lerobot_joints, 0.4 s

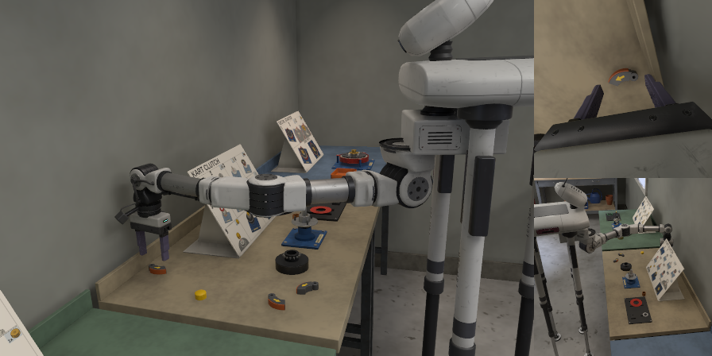R joints -28 92 88 50 90 92 89, 922 29 61, 1 0 -100, 93 -36 1, 73. Torso joints 636. Base. Camera 412 1125 584, 15 -95 -26, -99 -15 -4
{"j1.pos": -27.6, "j2.pos": 91.6, "j3.pos": 88.0, "j4.pos": 50.2, "j5.pos": 90.1, "j6.pos": 92.1, "j7.pos": 88.6, "grip.pos": 67, "t1.pos": 636.4, "forward.pos": 0.0, "left.pos": 0.0, "turn_left.pos": 0.0}

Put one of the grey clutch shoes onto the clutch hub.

{"j1.pos": -28.0, "j2.pos": 88.7, "j3.pos": 89.5, "j4.pos": 51.1, "j5.pos": 91.4, "j6.pos": 89.1, "j7.pos": 88.1, "grip.pos": 67, "t1.pos": 636.4, "forward.pos": 0.0, "left.pos": 0.0, "turn_left.pos": 0.0}
